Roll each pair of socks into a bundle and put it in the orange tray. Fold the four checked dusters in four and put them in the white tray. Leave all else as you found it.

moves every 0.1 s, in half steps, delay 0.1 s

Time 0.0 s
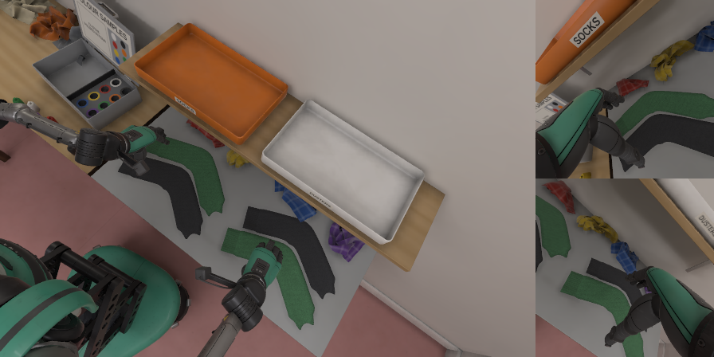C566 R515696273499600500547501588096t515488623i521606624m504606625r487607622l472604602e463597198 L441687346500600501453501411096t515512623i521394624m504394625r487393622l472396602e350653354

hold
B500498499
B499491497
R501500499 B499482494
B498473492
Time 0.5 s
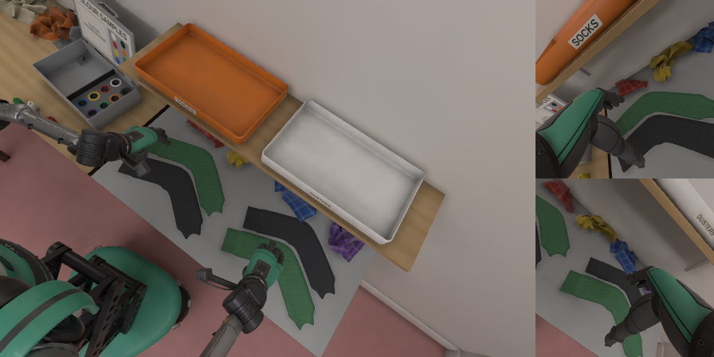C566 R516695271500600499547501588096t515488623i521606624m504606625r487607622l472604602e464597197 L443687345501600500453500412096t515512623i521394624m504394625r487393622l472396602e352653353

B497466489
B496460487
B496455485
B496451484
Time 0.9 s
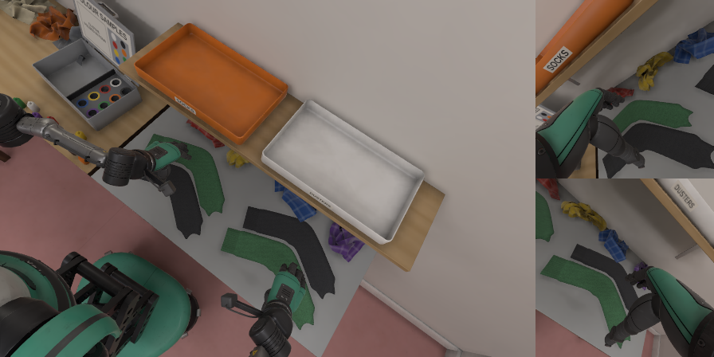C566 R529696259499600500550501587096t515488623i521606624m504606625r487607622l472604602e474597186 L458687335500600500450500413096t515512623i521394624m504394625r487393622l472396602e367653346

B496450484
B496450484
B496451484
L497498500 B496453485
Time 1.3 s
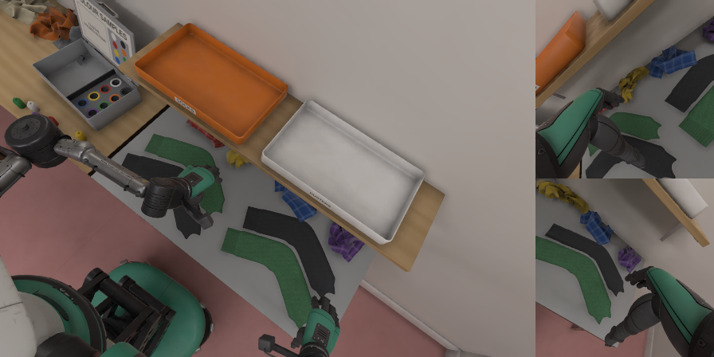C566 R550696236499600500555501584096t515488623i521606624m504606625r487607622l472604602e489597169 L483687317500600501446500416096t515512623i521394624m504394625r487393622l472396602e390653334

B496458486
B497465488
B498472491
B499479494
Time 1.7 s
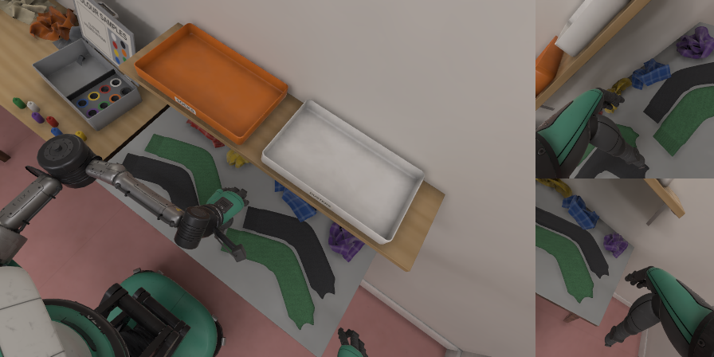C566 R564696219499600500558501581096t515488623i521606624m504606625r487607622l472604602e501597154 L501687302500600501442501418096t515512623i521394624m504394625r487393622l472396602e409653323

B499488496
hold
hold
hold
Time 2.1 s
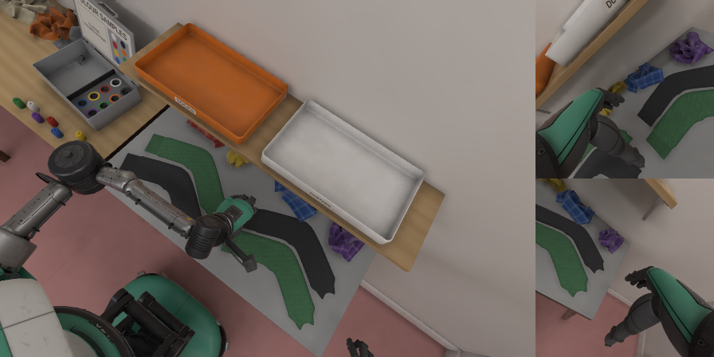C566 R567696215499600500559501581096t515488623i521606624m504606625r487607622l472604602e505597149 L505687299500600501442501419096t515512623i521394624m504394625r487393622l472396602e416653319

hold
hold
E501500
E513500
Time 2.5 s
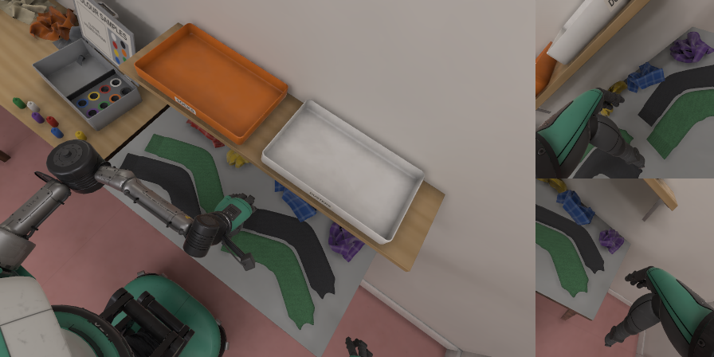C566 R567696216499600500559501581096t515488623i521606624m504606625r487607622l472604602e505597149 L504687299500600501442501419096t515512623i521394624m504394625r487393622l472396602e415653319

E537499
E561499
E569499
E554499
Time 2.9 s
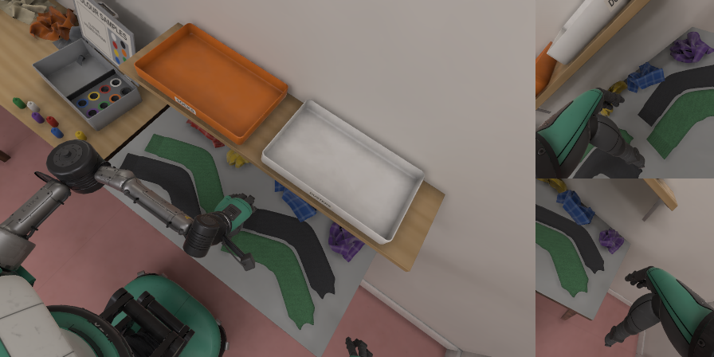C566 R567695216499600500559501581096t515488623i521606624m504606625r487607622l472604602e505597149 L504687299500600500442501419096t515512623i521394624m504394625r487393622l472396602e415653319

hold
hold
hold
hold
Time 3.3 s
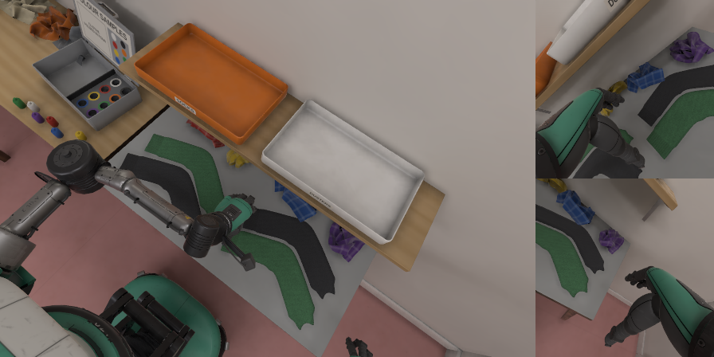C566 R567695216499600500559501581096t515488623i521606624m504606625r487607622l472604602e505597149 L504687299500600501442501419096t515512623i521394624m504394625r487393622l472396602e415653319

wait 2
L481506515500504500500t500499500i500501500m500501500r500501500l500501500
L462512529500510500500t500494501i500506501m500507500r500507500l500505503
L445518543500514500500t500489501i500511501m500512500r500512500l500508504
L435522553500518500500t500485501i500514501m500512500r500512500
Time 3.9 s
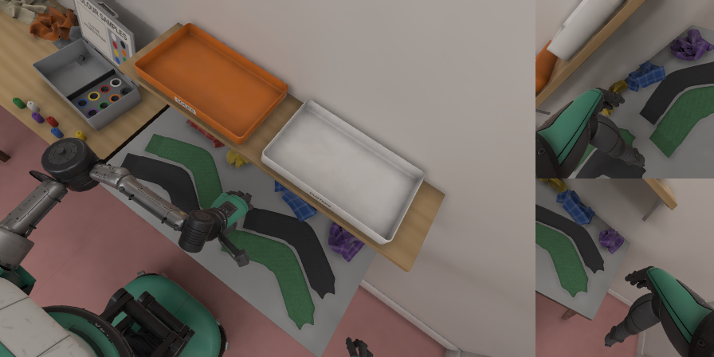C566 R567696215499600500559501581096t515488623i521606624m504606625r487607622l472604602e505597149 L501688302500600501439501421096t515510624i521397625m504396625r488396622l472397603e410654321

L430524557500518500500t500487500i500512500m500512500r500512500l501507503e397510523
L430524557500518500500t500488500i500511500m500512500r500512500l501507503e394506516
L431524555500518500500t500487500i500511500m500512500r500512500l500511503e395508507
L431524555498520501500t500494500i500505500m500510500r500510500e397508499
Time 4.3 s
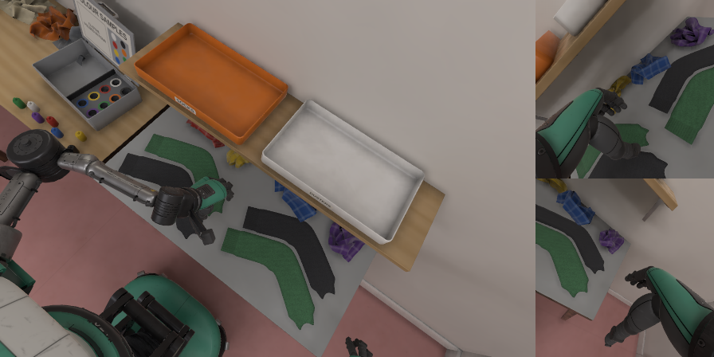C566 R567695216499600500559501581096t515488623i521606624m504606625r487607622l472604602e505597149 L488693313500600501430501429069t515495624i521412626m504410625r488410622l472406607e389657327

L430524557498520501500t500496500i500505500m500505500r500505500e401502491
L430524557500518500500t500497500i500504500m500503500r500503500l500503500
L430526554500518500500t500491499i500506499m500502499l500505500
L431524555500518500500t499500500i500501500m500501500l500500499
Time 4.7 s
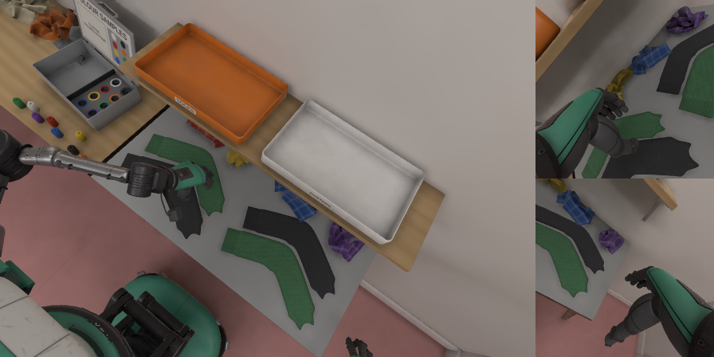C566 R567695216499600500559501581096t515488623i521606624m504606625r487607622l472604602e505597149 L471699327500600500419500441049t515485624i521421626m504421625r488421622l472416610e367658325

L431524555500518500500t500494500i500504500m500503500l500502499
L430524557500518500500t500503500i500499500m500500501
L430524557500518500500i500499500l500502500
L431524555498518501500m500499500
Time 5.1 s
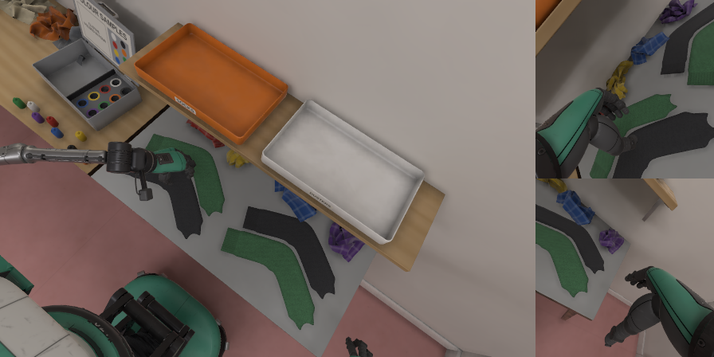C566 R567695216499600500559501581096t515488623i521606624m504606625r487607622l472604602e505597149 L456704339500600500412501453041t515480624i521425625m504424625r488422622l472420609e350657320

L434526556498520501500
L435528558500520500500
L439532560500524500500
L444536563500528500500
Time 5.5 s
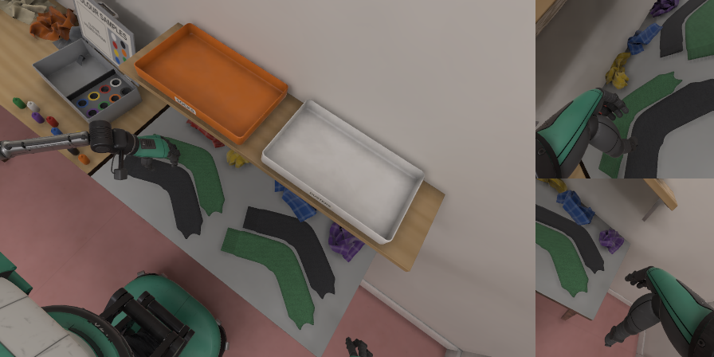C566 R567695216499600500559501581096t515488623i521606624m504606625r487607622l472604602e505597149 L441710351500600500406500466046t515484624i521423625m504423625r488422622l472420609e340656314

L450540564502530499500
L454542567502532499500e517510510
L455544565500532500500e529514517
L457542567500530500500
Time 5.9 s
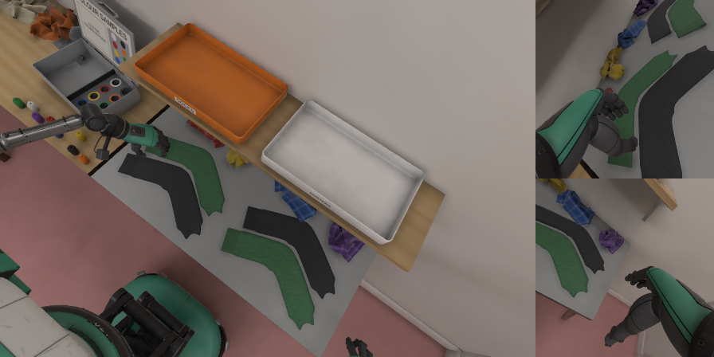C566 R567695216499600500559501581096t515488623i521606624m504606625r487607622l472604602e505597149 L431718364500600500401500484046t515484624i521423625m504423625r488422622l472420609e341658315

L469546568500526500500
L487544568503518500500
L502538559503510500500
L511528546
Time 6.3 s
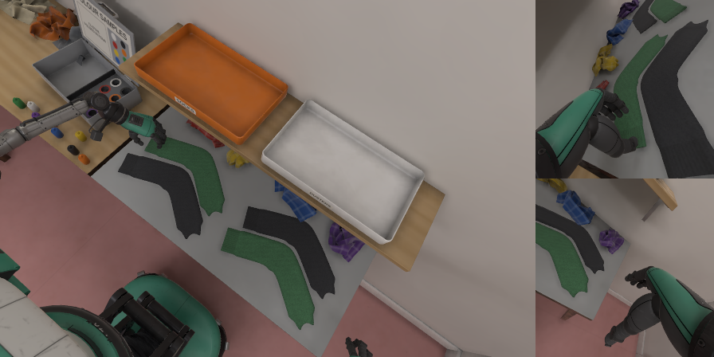C566 R567695216499600500559501581096t515488623i521606624m504606625r487607622l472604602e505597149 L424728380501600499400501506046t515484624i521423625m504423625r488422622l472420609e352664320

L510514525
L503504508
hold
hold
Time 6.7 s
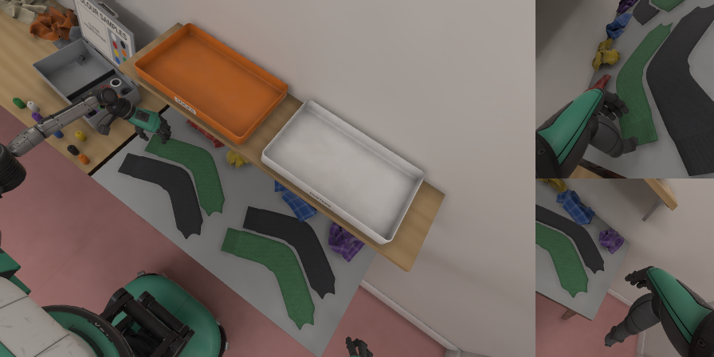C566 R567696216499600500559501581096t515488623i521606624m504606625r487607622l472604602e505597149 L426732387500600500400500507046t515484624i521423625m504423625r488422622l472420609e361667322

hold
hold
hold
R501500504503500500500
R499502513504498499500
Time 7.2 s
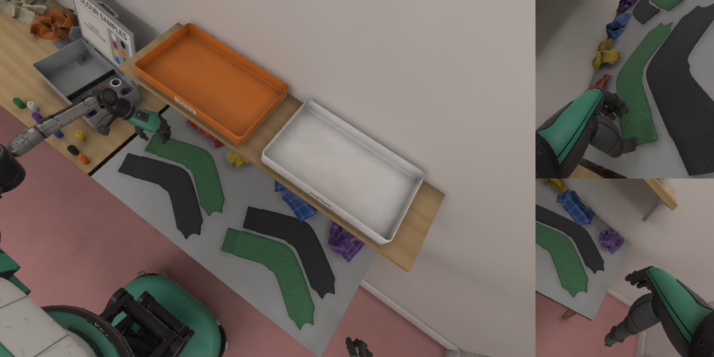C566 R567696216499600500559501581096t515488623i521606624m504606625r487607622l472604602e505597149 L426732387500600500400500507046t515484624i521423625m504423625r488422622l472420609e360666322

R500504522509496499500
R503506532513494498500e519524492
R504508541516494499500e524528493
R503510549519494499500e530536491
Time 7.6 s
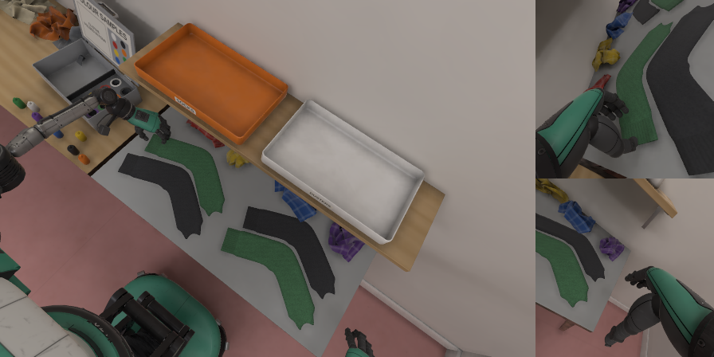C566 R567696220500600506557495582096t515488623i521606624m504606625r487607622l472604602e508601147 L425732387500600500400500507046t515484624i521423625m504423625r488422622l472420609e360667322

R505508555523494498500e535544488
R505510560525494497500e538552488
R506512564527496496500e539560490
R505514570527498496500e541568493 L500500500
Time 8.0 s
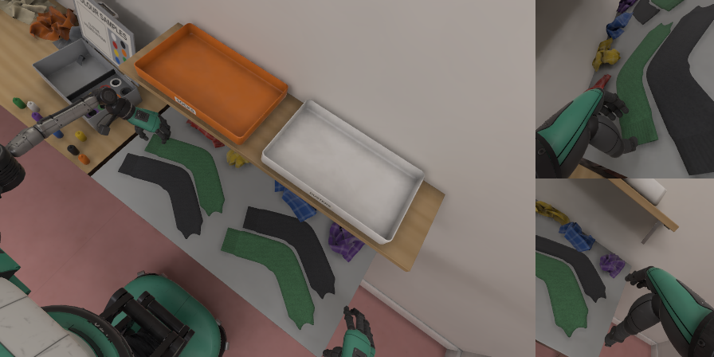C566 R569699235501597524552479583096t515488623i521606624m504606625r487607622l472604602e515610145 L425732387500600500400500507046t515484624i521423625m504423625r488422622l472420609e360666322

R507514573525502494500
R504518575524504496500
R500524576522504500500e543588509
R497530576518506502500e540600511
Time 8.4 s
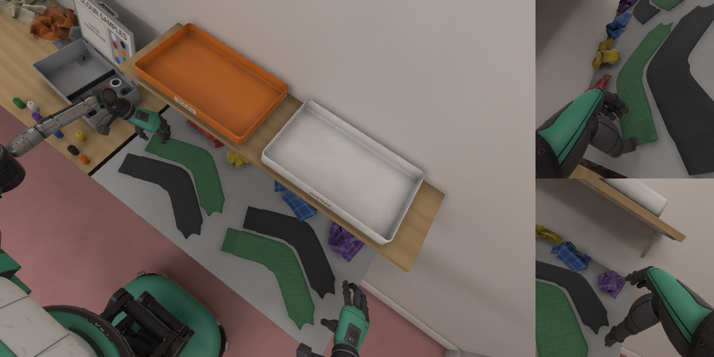C566 R570702249504592540552464578096t515488623i521606624m504606625r487607622l472604602e525625145 L426732387500600500400500507046t515484624i521423625m504423625r488422622l472420609e360667322

R489536578514506502500e537604521
R480540580508506504500e532600531
R469548581503504508500e527602542
R456550584497500510500e520604549
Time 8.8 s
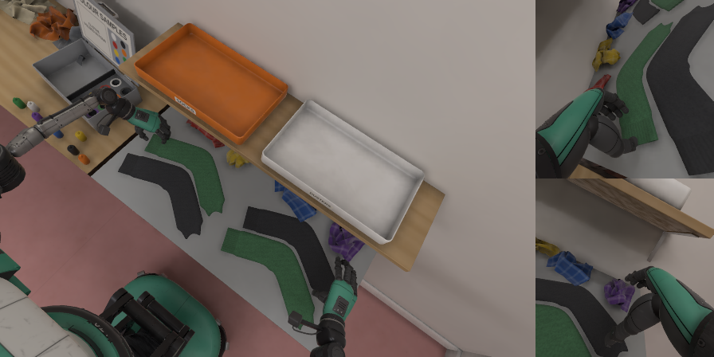C566 R567711268503587549557458571096t515488623i521606624m504606625r487607622l472604602e533646150 L426733387500600500400500507046t515484624i521423625m504423625r488422622l472420609e360667322

R446546587493494507500e514600558
R435548585489490505500e507596566
R428542582487486502500e499592572
R424534583483482497500e491586577
